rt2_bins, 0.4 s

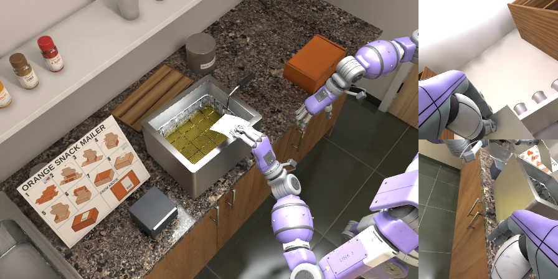R 368 -114 1060, -6 -4 -100, 56 83 -7, 89, tips 15 -5 124, 21 98 126, 4 98 125, -13 99 121. L 514 154 1202, 99 -13 -2, -2 -2 -100, 0, tips 15 -43 123, 19 -53 125, 5 -53 125, -12 -49 121. Base. Camera 177 796 2234, 32 -45 -83, -82 -57 -1

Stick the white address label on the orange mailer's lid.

0 128 128 128 128 128 128 20 128 128 128 128 128 128 128 128 128 128 128 128 128 128 128 128 128 128 255 128 128 128 128 128 128 128 128 128 128 128 128 120 72 132
